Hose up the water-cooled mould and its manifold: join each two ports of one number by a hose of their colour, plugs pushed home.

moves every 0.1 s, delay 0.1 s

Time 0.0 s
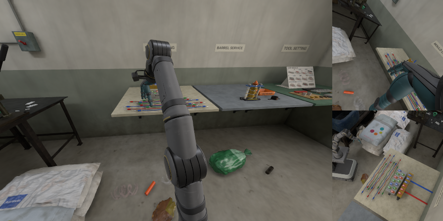C528 R482551363500600500452500588081t513490603i518589604m503590605e514564294 E471527

hold
E509511
R500500501 E529535
E554566
E571586
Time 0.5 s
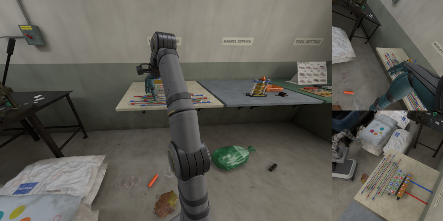C532 R490549364500600500457500590081t513490603i518589604m503590605e518562294 E475531

E571586
E552562
hold
hold
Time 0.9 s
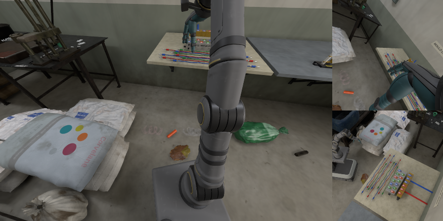C550 R527541365500600500483500599081t513490603i518589604m503590605e536554289 E490550

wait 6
Ri501500500
Ri502500500m501500500
Rm502500500
hold
hold
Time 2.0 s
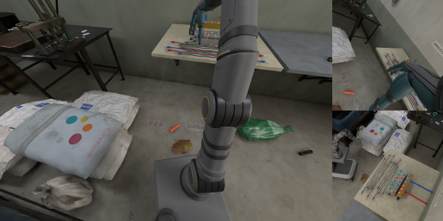C552 R531541364500600500485500599081t513490603i520589604m505590605e537554289 E491552

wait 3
R501498500e500498499
R501494500e500494499
R500488500e500488499
R500483500e500482500
R500477501e500479503
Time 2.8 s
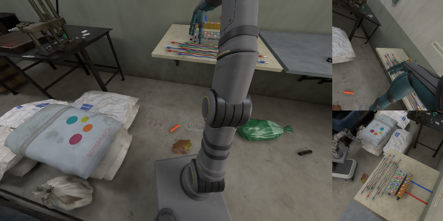C552 R531541364500600500485500599081t513490603i520589604m505590605e537554288 E491552

R501472501e500479509
R501467501e501486525
R501469501e501482517
R500472501e501477507
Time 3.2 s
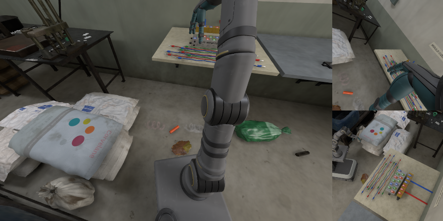C552 R531540364500600500485500599081t513490603i520589604m505590605e537555292 E491552

R500473500e501476505
R500474500e500473499
R501474501e500476503
R500474500e499472496
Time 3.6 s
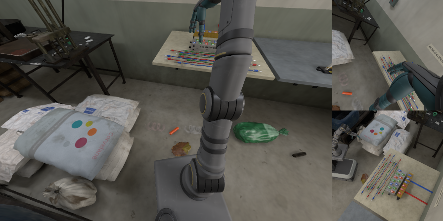C552 R531539364500600500485500599081t513490603i520589604m505590605e538557295 E491552

R501474500e500475502
R500474501e500474500
R501474501e500476503
R501474501e500473499
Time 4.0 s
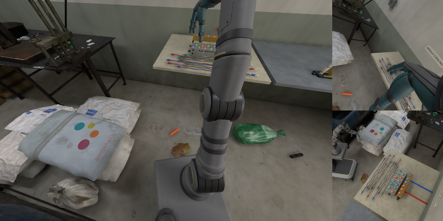C552 R531539364500600500485500599081t513490603i520589604m505590605e538557294 E491552

R501473500e500475501
R500474500e500471495
R500474501e500472497
R500473501e500475503
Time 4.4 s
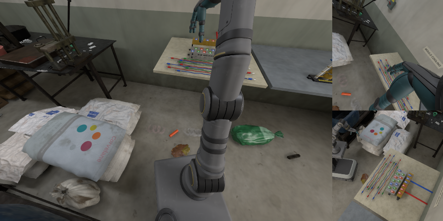C552 R531539364500600500485500599081t513490603i520589604m505590605e538557294 E491552

R501473501e500474502
R501473501e500474502
R500473500e500471495
R500473500e500472497
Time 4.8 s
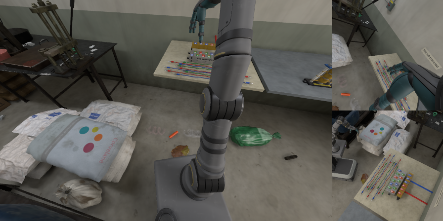C552 R531539364500600500485500599081t513490603i520589604m505590605e538557294 E491552

R500474500e500472496
R501475501e500473497
R501477501e499469488
R501481501e499466480
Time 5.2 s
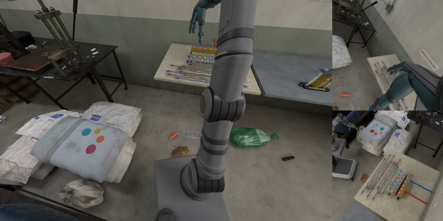C552 R531539364500600500485500599081t513490603i520589604m505590605e538556293 E491552

R500487500e499474483
Re500487491
hold
hold
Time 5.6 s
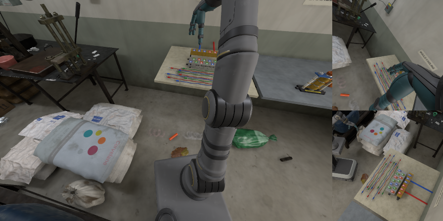C552 R531541364500600500485500599081t513490603i520589604m505590605e537554288 E491552

R501499500
hold
hold
hold
B502495497
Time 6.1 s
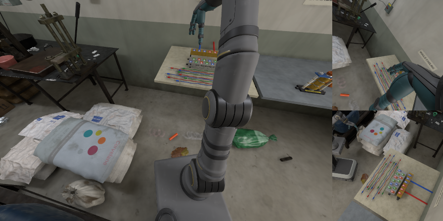C552 R531541364500600500485500599081t513490603i520589604m505590605e537554288 E491552

B506487492
B510477485
B514467479
B517458474
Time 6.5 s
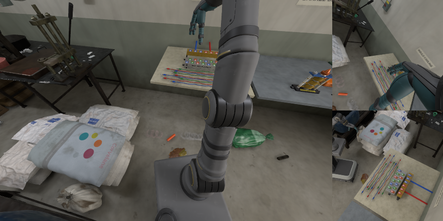C552 R531541364500600500485500599081t513490603i520589604m505590605e536554288 E491552

R502500502 B520451470
B522445466
B524440463
B525437461
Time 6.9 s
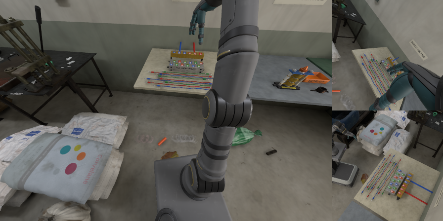C552 R531541364500600500485500599081t513490603i520589604m505590605e534554287 E491552

B525435459
B525434459
B525435460
B525438462
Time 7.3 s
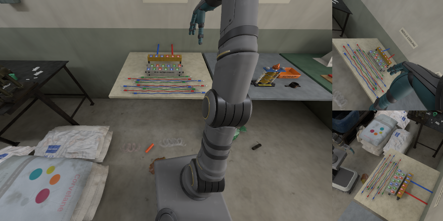C552 R531541364500600500485500599081t513490603i520589604m505590605e534554287 E491552

B523443464
B521449468
B518456472
B515464477
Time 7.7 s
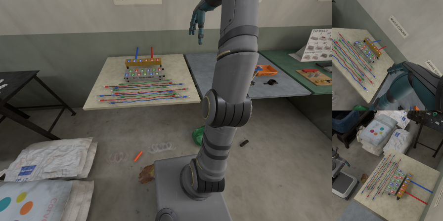C552 R531541364500600500485500599081t513490603i520589604m505590605e534554287 E491552

B511473483
B507483489
B504492495
B507498499
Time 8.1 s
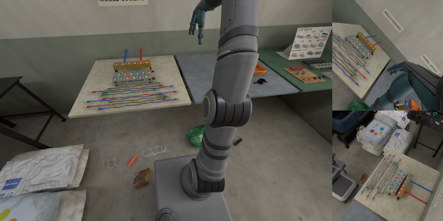C552 R531541364500600500485500599081t513490603i520589604m505590605e536554288 E491552

B518501500
B533501499
B547500498
B556500497
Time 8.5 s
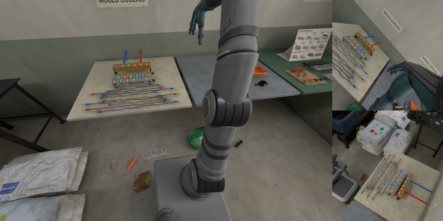C552 R531541365500600500485500599081t513490603i520589604m505590605e538554287 E491552

B561500497
B563500497
B561500498
B555501498
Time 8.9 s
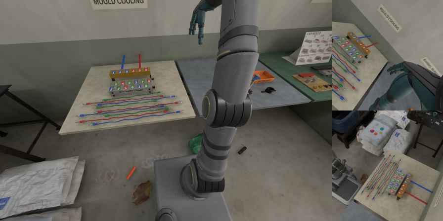C552 R531541364500600500485500599081t513490603i520589604m505590605e538554285 E491552

B545501498
B532500498
B518500499
hold
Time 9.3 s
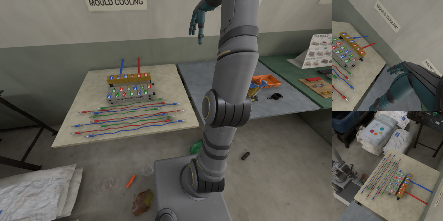C552 R531541364500600500485500599081t513490603i520589604m505590605e538554287 E491552

hold
hold
hold
hold
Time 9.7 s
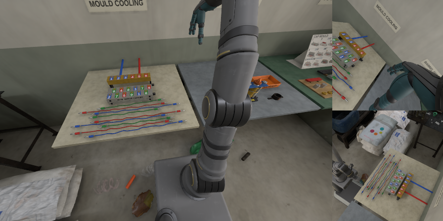C552 R531541364500600500485500599081t513490603i520589604m505590605e537554289 E491552

B501504501
B503515503
B506528505
B506532506
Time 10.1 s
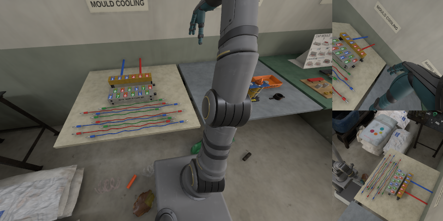C552 R531541364500600500485500599081t513490603i520589604m505590605e538554289 E491552

B505524505
B502512502
B500512499
B500524498
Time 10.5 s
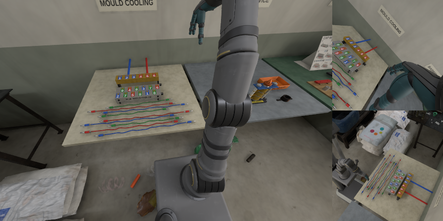C552 R531541364500600500485500599081t513490603i520589604m505590605e538554289 E491552

B501539497
B502551496
B502559496
B502563496
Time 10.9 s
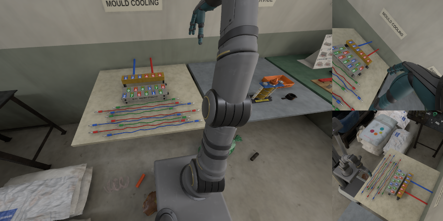C552 R531541364500600500485500599081t513490603i520589604m505590605e540554289 E491552

B502562496
B501558495
B501551496
B501541497
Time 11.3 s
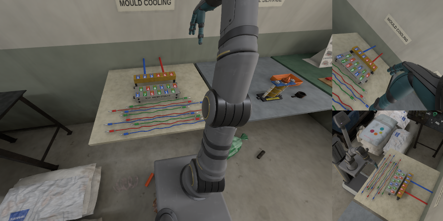C552 R531541364500600500485500599081t513490603i520589604m505590605e540554289 E491552

B501528498
B501514499
hold
hold
